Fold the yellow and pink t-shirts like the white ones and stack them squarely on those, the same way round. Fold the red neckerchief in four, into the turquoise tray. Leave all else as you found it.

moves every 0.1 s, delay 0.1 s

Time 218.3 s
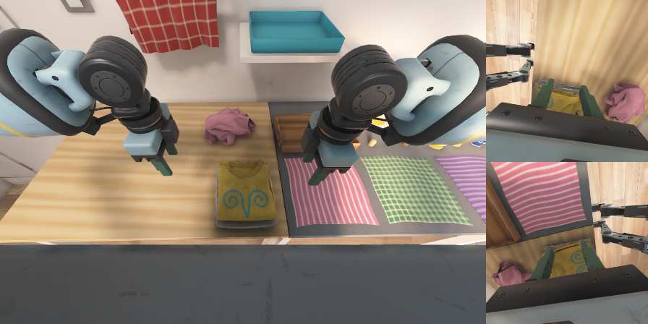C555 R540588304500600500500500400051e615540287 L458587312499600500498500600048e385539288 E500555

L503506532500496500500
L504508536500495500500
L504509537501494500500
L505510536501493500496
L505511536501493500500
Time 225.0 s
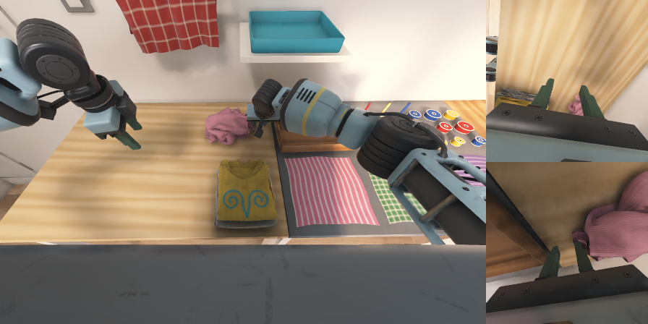C555 R518624383500589546400500500029e570563302 L432584329500598518482483597050e371539273 E500555

R496513510
R493511508
R489509506
R491509504
R496510502
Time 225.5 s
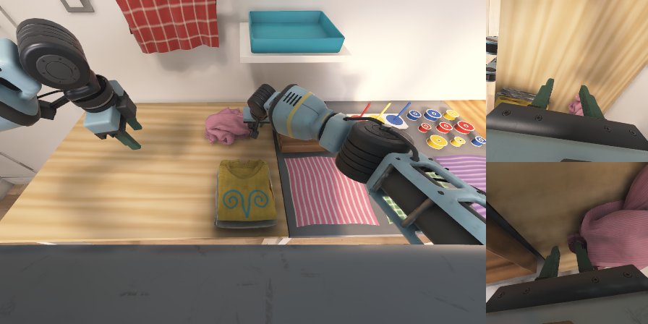C555 R515630388500589547400500500029e559565302 L432584329500598518482483597050e371539273 E500555

R500509500
R501506500 L500500500
R500503500
R500502500
hold
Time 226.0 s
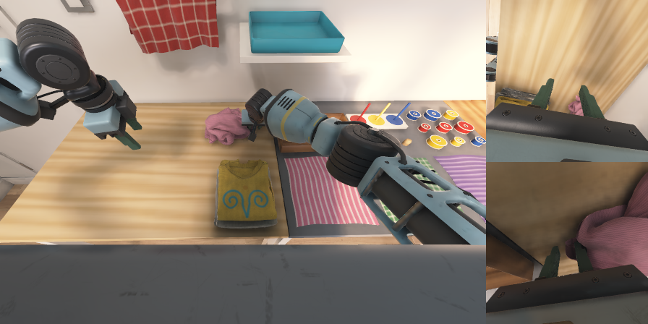C555 R514634389499588547400500500029e556567301 L432584329500598518482483597050e371539273 E500555

hold
R500502500500500499496
R499502500500500499492
hold
R500503500
R500503500500500500496
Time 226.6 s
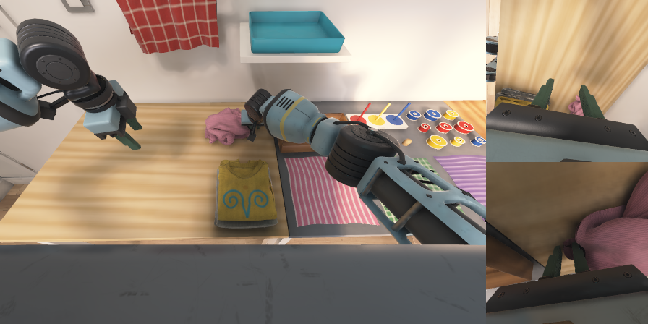C555 R513633389500588547400500499021e556567301 L432584329500598518482483597050e371539273 E500555

hold
R500503500
hold
R500503500499500500496
hold
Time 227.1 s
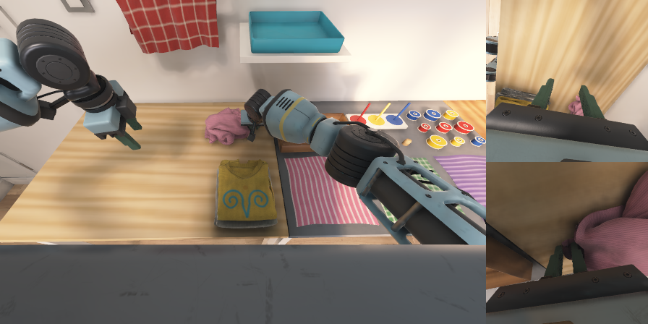C555 R513633389499588547400500499013e555567301 L432584329500598518482483597050e371539273 E500555

R500503499500501500496
hold
R500503500499500499500
hold
R500503500499500500497
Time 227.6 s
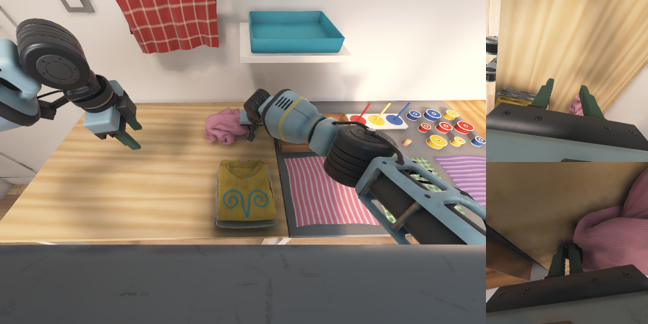C555 R513633389500588547400500500009e554567301 L432584329500598518482483597050e371539273 E500555

R500503499500500500500
R501503499500500500504
hold
hold
R500503500499500499495
